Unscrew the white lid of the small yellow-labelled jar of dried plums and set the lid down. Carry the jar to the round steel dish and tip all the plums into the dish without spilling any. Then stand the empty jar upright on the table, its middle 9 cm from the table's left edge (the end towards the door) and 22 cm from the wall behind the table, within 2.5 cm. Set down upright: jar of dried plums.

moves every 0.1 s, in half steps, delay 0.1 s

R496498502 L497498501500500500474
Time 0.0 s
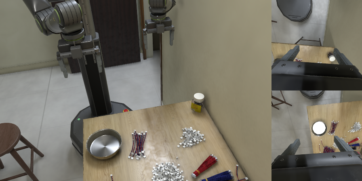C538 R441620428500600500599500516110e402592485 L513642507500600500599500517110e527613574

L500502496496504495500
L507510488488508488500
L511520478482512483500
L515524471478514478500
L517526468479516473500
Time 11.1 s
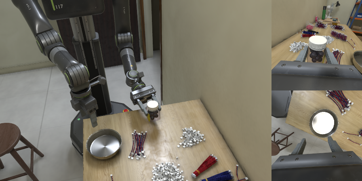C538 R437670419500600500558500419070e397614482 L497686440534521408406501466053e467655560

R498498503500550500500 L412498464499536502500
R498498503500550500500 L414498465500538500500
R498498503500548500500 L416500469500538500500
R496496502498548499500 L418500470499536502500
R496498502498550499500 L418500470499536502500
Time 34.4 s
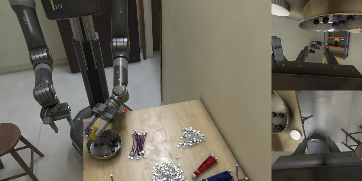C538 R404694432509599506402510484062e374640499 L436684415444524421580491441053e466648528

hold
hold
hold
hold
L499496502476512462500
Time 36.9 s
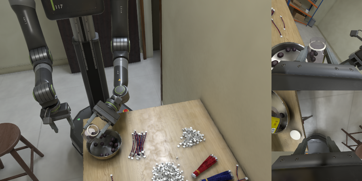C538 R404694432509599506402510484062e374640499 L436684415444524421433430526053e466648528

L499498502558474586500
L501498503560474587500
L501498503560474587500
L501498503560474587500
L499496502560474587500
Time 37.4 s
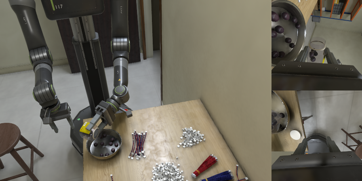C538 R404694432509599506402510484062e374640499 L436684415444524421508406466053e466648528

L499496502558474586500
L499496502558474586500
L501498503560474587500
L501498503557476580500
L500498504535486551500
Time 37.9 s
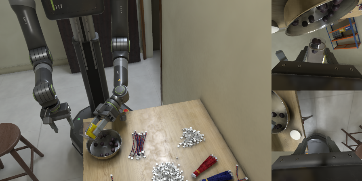C538 R404694432509599506402510484062e374640499 L436684415444524421575474439053e466648528

hold
L499498502
L499496502500500500500
hold
hold
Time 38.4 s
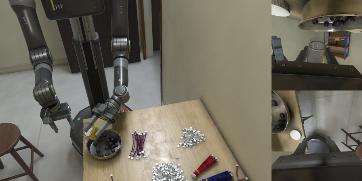C538 R404694432509599506402510484062e374640499 L436684415443524421580492440053e466648528

hold
hold
hold
hold
hold
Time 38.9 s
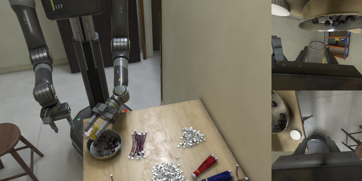C538 R404694432509599506402510484062e374640499 L436684415443524421580491440053e466648528

hold
hold
hold
hold
L501498503477510465500
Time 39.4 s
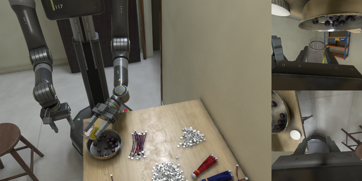C538 R404694432509599506402510484062e374640499 L436684415443524421580491440053e466648528

L501498503454520433500
L499498502447524422500
L499498502445524421500
L499496502443524420500
L501496503445524421500
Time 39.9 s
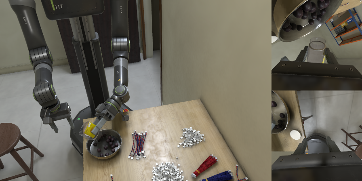C538 R404694432509599506402510484062e374640499 L436684415443524421540425448053e466648528

L500498504445524421500
L500498504445524421500
L499498502445524421500
L504496505447522424500
L534498520463512441500
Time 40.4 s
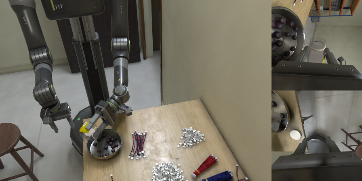C538 R404694432509599506402510484062e374640499 L436684415444524421465406496053e466648529

L566498537476504458500
L579498547482500468500
L582498546483498469500
L583498545483498469500
L581498544485498470500
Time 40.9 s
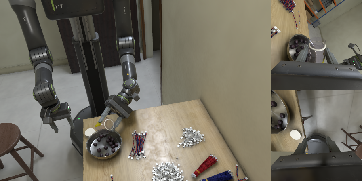C538 R404694432509599506402510484062e374640499 L456684425451527417432428516053e475653543

L578500544485498470500
L578498544483498469500
L578496544483496469500
L580498545483496469500
L581498544483498469500
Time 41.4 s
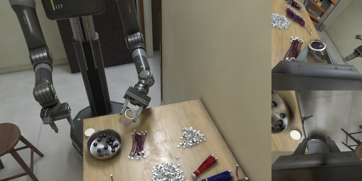C538 R404694432509599506402510484062e374640499 L478684436461527412414454523053e487654557

L579498543484498467500
L578498544484498467500
L578502544485498470500
L577512543485498470500
L570524539485498470500
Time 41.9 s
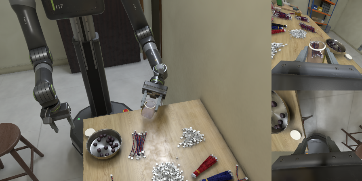C538 R404694432509599506402510484062e374640499 L501685448470523407405485527053e500650567

L555540533489498479500
L536552521494498490500
L517548510
L504538505
R496498502 L499526502
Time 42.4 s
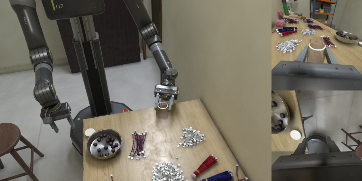C538 R404694432509599506402510484062e374640499 L513697454474520406403499526053e503650565

L499514502
hold
L497498501
L497498501499500497500
hold
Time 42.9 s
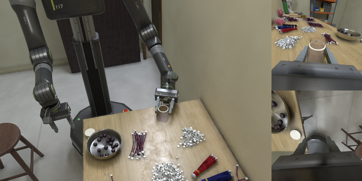C538 R404694432509599506402510484062e374640499 L513700454474521406403499526053e502650563

hold
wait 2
L497496501500500500522
hold
hold
L498498503
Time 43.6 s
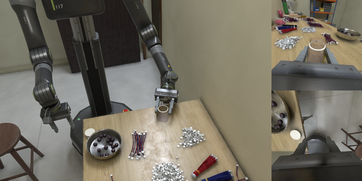C538 R404694432509599506402510484062e374640499 L513700454474521406403500526054e502650563

hold
L499498502
hold
hold
L502490515
L508478542
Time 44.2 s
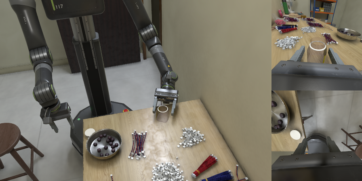C538 R404694432509599506402510484062e374640499 L513699455474521406403500526075e503650565

L513464561
L514450566
L514444559
L508446545
L504460525
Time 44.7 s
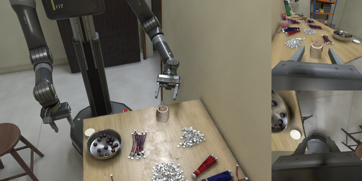C538 R404694433509599506402510484062e374640499 L517687470475521406403500526075e508645585

L501482510
hold
L497498501
hold
hold
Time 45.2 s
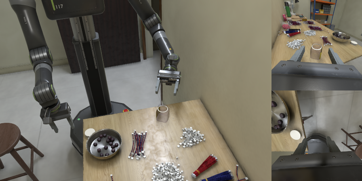C538 R404694432509599506402510484062e374640499 L518685471475521406403500526075e509644587

hold
hold
hold
hold
hold
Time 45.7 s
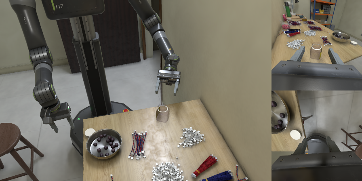C538 R404694432509599506402510484062e374640499 L518685471475521406403500526075e509644587

hold
hold
hold
hold
hold
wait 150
done
